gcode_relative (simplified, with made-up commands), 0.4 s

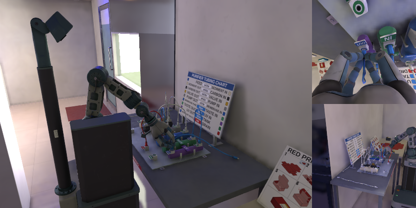R 53 -410 103, -25 -55 -80, 41 -81 42, 13, tips 0 -16 158, 15 0 159, 0 16 158, -15 0 158. Base. Camera -972 126 728, 87 -38 -32, -40 -91 -2

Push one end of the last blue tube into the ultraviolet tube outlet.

G91 G1 X0.0 Y0.0 Z0.0 A0.0 B0.0 C0.0 S0.0
M100 (index) -2.3 0.0 -0.1
M100 (middle) 0.0 -1.7 -0.7
M100 (ring) 1.6 0.0 -0.6
